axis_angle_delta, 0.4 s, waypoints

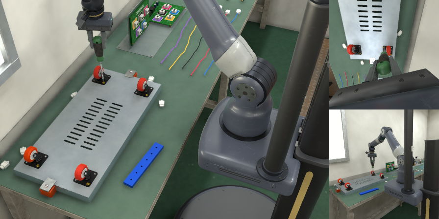R 621 -73 182, 0 0 -100, 95 32 0, 31. Base. Camera -57 944 1049, 27 -66 -70, -92 -39 0

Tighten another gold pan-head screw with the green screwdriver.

position: -0.1 0.0 0.0; rotation: 0.00 0.00 1.00 48.0; gripper: 2.1
